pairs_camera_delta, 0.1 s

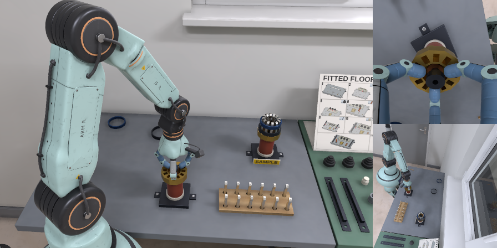R -38 148 1052, 0 79 62, -88 30 -38, 31, tips 0 -24 132, 20 12 133, -21 12 133. Base. Camera 1755, -1 -79 -62

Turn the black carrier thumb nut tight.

position x=+0 y=+0 z=+0 rotation rx=+0.0 ry=-1.2 rz=-1.0 grip=+1 thumb thumb_x=+0 thumb_y=+0 thumb_z=+0 index index_x=+0 index_y=+0 index_z=+0 middle middle_x=+0 middle_y=+0 middle_z=+0 | base forward=+0 left=+0 turn_left=+0.0
